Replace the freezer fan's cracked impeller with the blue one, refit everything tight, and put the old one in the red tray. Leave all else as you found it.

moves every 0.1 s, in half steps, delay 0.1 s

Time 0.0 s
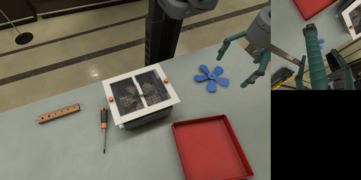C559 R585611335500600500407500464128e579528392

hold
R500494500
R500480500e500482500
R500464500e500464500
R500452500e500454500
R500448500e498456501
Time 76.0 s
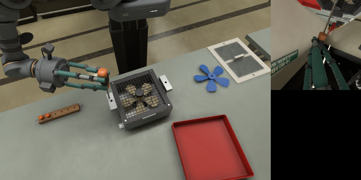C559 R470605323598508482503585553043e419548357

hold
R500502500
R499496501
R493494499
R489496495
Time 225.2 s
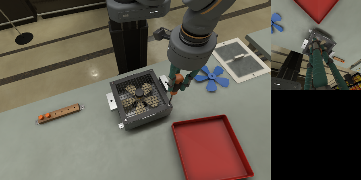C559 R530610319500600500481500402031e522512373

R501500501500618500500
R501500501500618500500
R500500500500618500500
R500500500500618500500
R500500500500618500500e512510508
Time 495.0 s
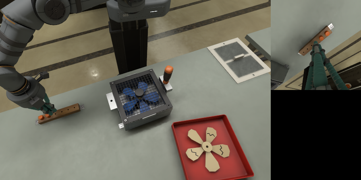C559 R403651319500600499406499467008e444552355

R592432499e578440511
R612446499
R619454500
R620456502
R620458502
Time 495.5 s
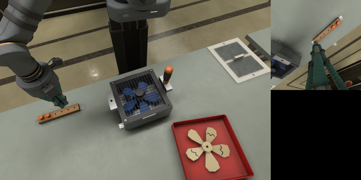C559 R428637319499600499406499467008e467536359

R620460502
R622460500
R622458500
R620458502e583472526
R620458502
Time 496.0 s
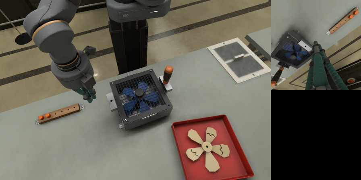C559 R460625319499600499406499467008e491525366

R620458502
R619460500
R619460500
R620460502
R619460500
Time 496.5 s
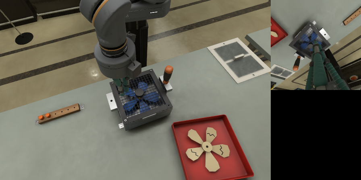C559 R491614319499600499406499467008e510518373

R619462500
R617470499
R610496500501500499500
R598526502
R566564500e537532488
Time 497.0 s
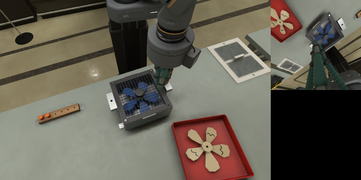C559 R522608319499600500406499467008e525518376

R538594498e525544482
R514612500
R503610500
R497586500
R496556499
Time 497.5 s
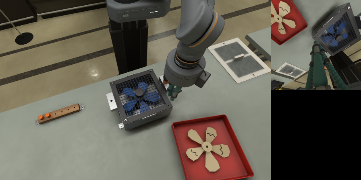C559 R530634320500600501406500467008e529530369

R497526500
hold
hold
hold
hold
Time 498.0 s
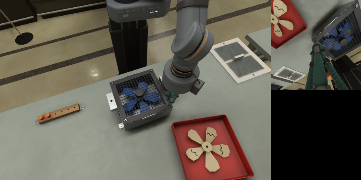C559 R530639319500600500406500467008e528532368

R500506500
R500512500
R500518500
R499520499
R500518500
R500512500
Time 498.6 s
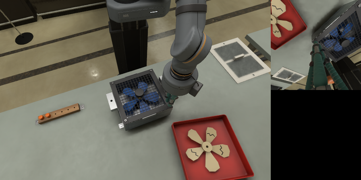C559 R530643319500600500406500467008e528534367

hold
hold
hold
R500502500
R500506500
R500506500
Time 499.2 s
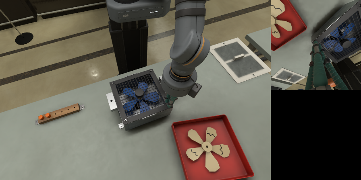C559 R530644319500600500406500467008e528535366

R500506500
hold
hold
hold
R500502500
R500504500
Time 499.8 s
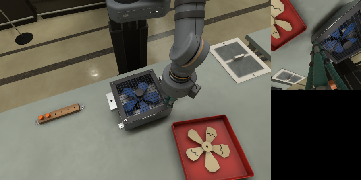C559 R530645319500600500406500467008e529535366

R500504500
R500504500
hold
hold
hold
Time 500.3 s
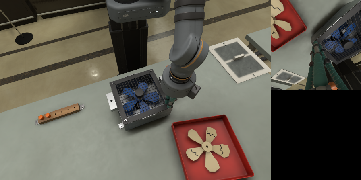C559 R530646319500600500406500467008e529536366

R500500500499500499512
hold
hold
hold
hold
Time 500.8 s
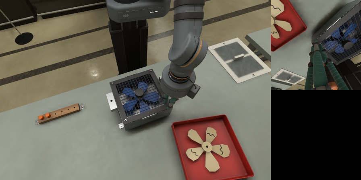C559 R530646319501600500406500467020e528535366

hold
R500484500500500500540
R500464500
R500434500
R499408501
R499388504500498500500
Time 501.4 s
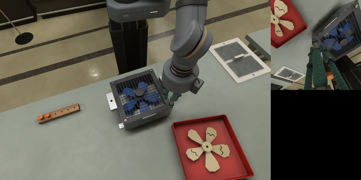C559 R530633319501600499406500467040e528528370

R499384513501496501500e500452541
R498398537501488501500
R497422564501478501500
R495456589501470501500
R495484601503468500500
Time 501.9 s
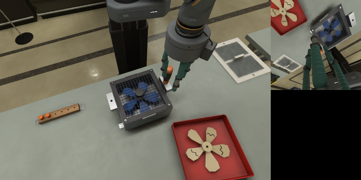C559 R529610332500600499412500453060e528514388

R496502582503474500500
R497506552501484501500
R498506523503492503500
R500504508
hold
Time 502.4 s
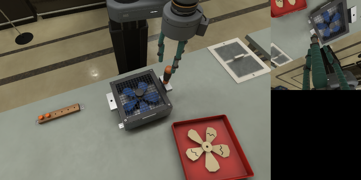C559 R529610344500600499419499442060e528510398

hold
hold
R500516500
R499534501
R499552501
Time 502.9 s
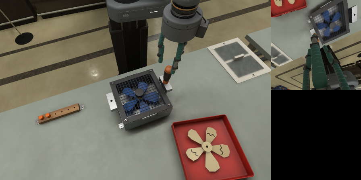C559 R528614345500600500419500442060e528511396

R497564503
R499566501
R500556503
R500538500
R500524500
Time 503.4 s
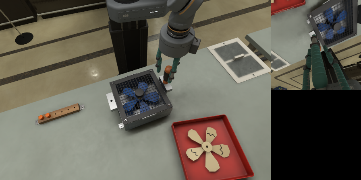C559 R528629345500600500419500442060e528516389

R500512500
hold
hold
hold
R500500500500500500464
hold
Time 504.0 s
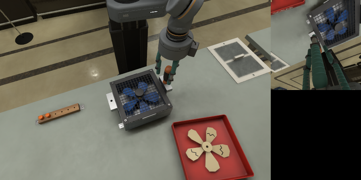C559 R528630345500600500419500442060e528517389

hold
hold
hold
hold
hold
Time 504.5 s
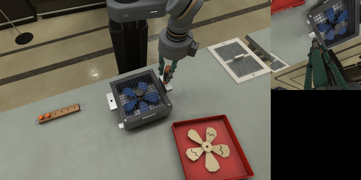C559 R528630345500600500419500442034e528517389

hold
hold
hold
hold
hold
R500486500500494500500
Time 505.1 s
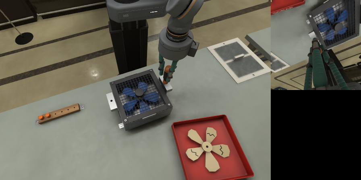C559 R528630345500600500419500442033e528517389

R500470500500486500500
R500448500500474500500
R500432500500462500500
R499432499500444500500
R499444499500430500500
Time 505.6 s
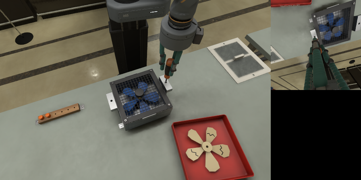C559 R528617345500600499440499420033e528511395

R500464500503412500500e499492513
R500480500501398501500
R500484500500396500500
R500478500500400500500
R500462500500416500500
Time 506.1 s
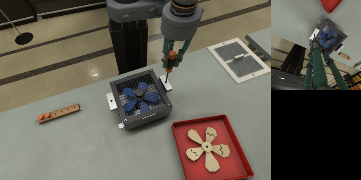C559 R528609345500600500524500403033e527508397

R499446501500436500500
R495440514500456500500
R491448530501470501500
R483478553503482500500
R477506567501490499500
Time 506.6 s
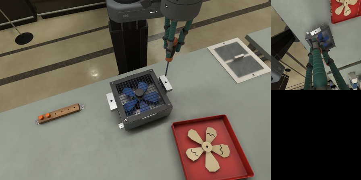C559 R526597351500600500559500420033e526504407

R480520561
R485518544501500501500
R493510521
R499504504
hold
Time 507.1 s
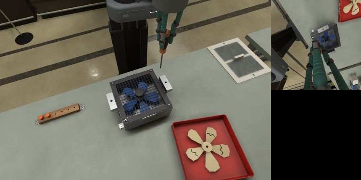C559 R523601361500600500561500420033e525502414

hold
hold
R490500504
R479502508
R466504512
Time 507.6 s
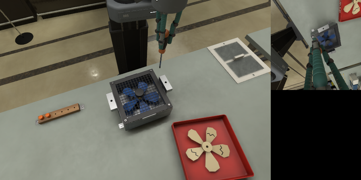C559 R520601362500600500561500420033e525502415

R461506515
R465504514
R473504511
R486502506
hold
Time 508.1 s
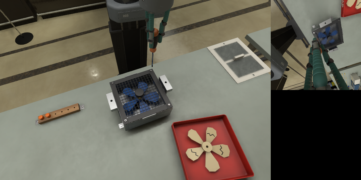C559 R513602365500600500560500420033e523502416

hold
hold
hold
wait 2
R500510500
R500522500
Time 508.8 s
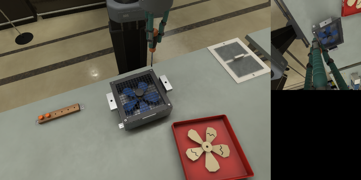C559 R513603365500600500561500420033e523502416

R499528499497500500500
R500526500
R500518500
R499514501
R500510500
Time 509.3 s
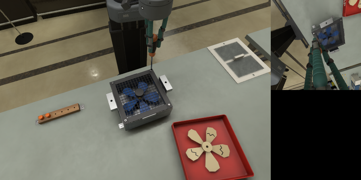C559 R513609365500600499561499421033e523502413

R500508500
hold
hold
R500504500500548500500
R501504501500596500500
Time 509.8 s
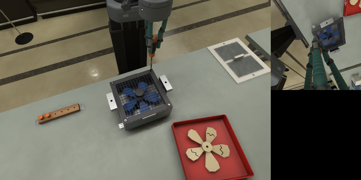C559 R513609365500600500550500413033e523502413

R501504501499616499500
R501504501499618499500
R501504501500618500500
R503504500500618500500
R503504500499618499500
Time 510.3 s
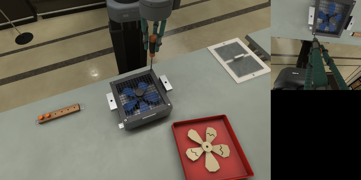C559 R513609365499600500447500415033e523502413

R501504501499618499500
R501504499500618500500
R501504499500618500500
R501504499500618500500
R501504499500618500500
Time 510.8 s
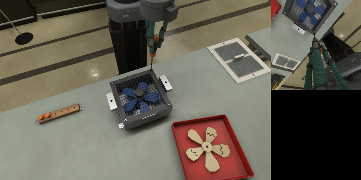C559 R514610365500600500400500507033e523503413

R501504499500618500500
R501502499500618500500
R501502499500618500500
R500502497500616500500e503508500
R500502497500616500500
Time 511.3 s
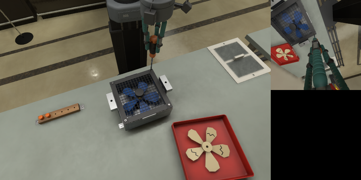C559 R514610364500600501459499591033e524503413

R500502500500616500500
R500502500500618500500
R499502499500618500500
R499502499500616500500
R499502499500616500500
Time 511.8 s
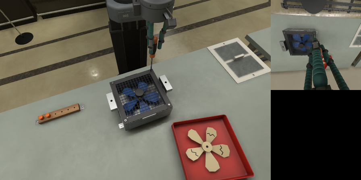C559 R514610364500600500561500579033e524504413

R497502500501618499500
R497502500501618499500
R497502500500616500500
R499502501500608500500
R500502500500568500500
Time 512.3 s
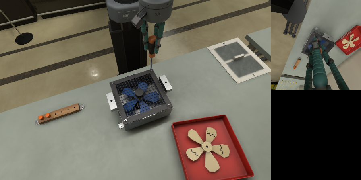C559 R513610364500600499599500485033e523504413

R500502500500526500500
hold
hold
R501498499
R500496497500492500500
R500496497500450500500
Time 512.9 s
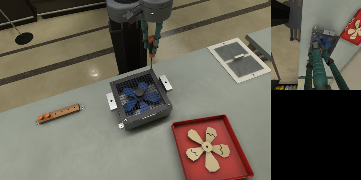C559 R513610364500600500597500474033e523504413

R501498499500406500500
R503498500500386500500
R503498500500382500500
R503500500500382500500
R503500500500382500500e503504500
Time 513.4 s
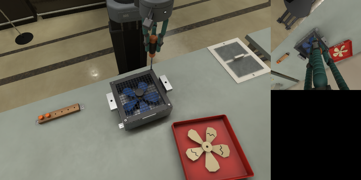C559 R514609364500600500580500559033e523503413

R501500501500382500500
R502500504500382500500
R501500501500382500500
R501500501500382500500
R500500503500382500500
